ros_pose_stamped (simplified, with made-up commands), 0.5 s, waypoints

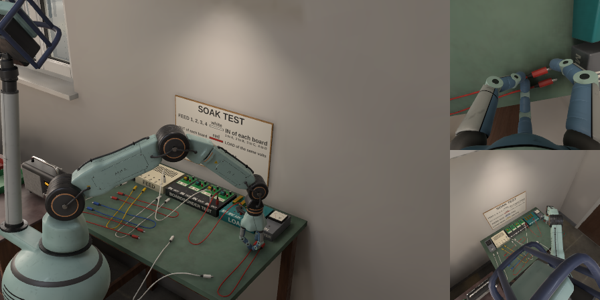R 448 -416 17, -1 -1 -100, 69 -72 0, 31, tips 0 -7 146, 47 27 147, -8 5 147. Base. Camera -796 -1133 1131, 74 51 -45, 58 -81 3
pose: {position: {x: 0.4482, y: -0.4165, z: 0.0170}, orientation: {x: 0.928, y: 0.373, z: -0.007, w: 0.002}}
gripper: {position: 0.0312}
thumb: {thumb_x: 0.0000, thumb_y: -0.0075, thumb_z: 0.1461}
index: {index_x: 0.0468, index_y: 0.0271, index_z: 0.1468}
middle: {middle_x: -0.0080, middle_y: 0.0048, middle_z: 0.1466}
base: {forward: 0.0000, left: 0.0000, turn_left: 0.000}

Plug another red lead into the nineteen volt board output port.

pose: {position: {x: 0.4482, y: -0.4165, z: 0.0148}, orientation: {x: 0.929, y: 0.369, z: -0.007, w: 0.002}}
gripper: {position: 0.0284}
thumb: {thumb_x: 0.0000, thumb_y: -0.0059, thumb_z: 0.1454}
index: {index_x: 0.0468, index_y: 0.0270, index_z: 0.1467}
middle: {middle_x: -0.0056, middle_y: 0.0033, middle_z: 0.1455}
base: {forward: -0.0001, left: -0.0004, turn_left: 0.000}
